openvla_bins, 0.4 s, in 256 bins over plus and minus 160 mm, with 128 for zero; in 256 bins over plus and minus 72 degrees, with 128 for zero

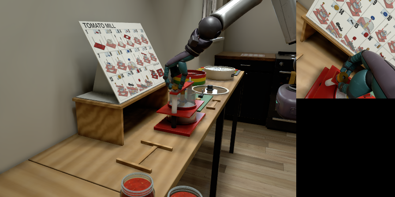R 101 -48 892, 1 96 28, -91 -10 40, 19, tips 14 28 124, 23 63 125, 7 60 125, -10 43 56, -22 42 51. Base. Camera 395, 0 -96 -29

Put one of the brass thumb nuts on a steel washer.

129 128 128 128 204 151 9 128 128 128 128 128 128 128 128 128 128 128 128 128 128 128 128 128 128
